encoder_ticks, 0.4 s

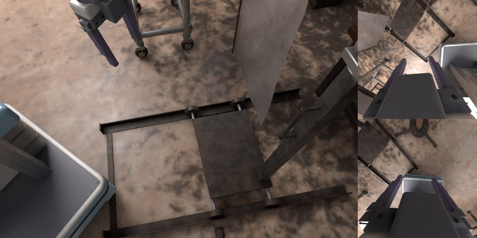R joints -42 31 104 0 45 42, 600 106 764, 0 0 -100, 0 -100 0, 80. L joints 61 10 126 -4 38 -58, 441 495 816, 2 12 -99, 0 -99 -12, 62. Torso joints 526. Camera 755 274 1186, -30 35 -88, 82 57 -5
1567,2404,3228,2048,2559,2529,80,2741,2167,3478,2005,2476,1384,62,526

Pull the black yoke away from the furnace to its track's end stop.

1567,2404,3228,2048,2560,2529,80,2662,2328,3513,1937,2085,1574,50,526
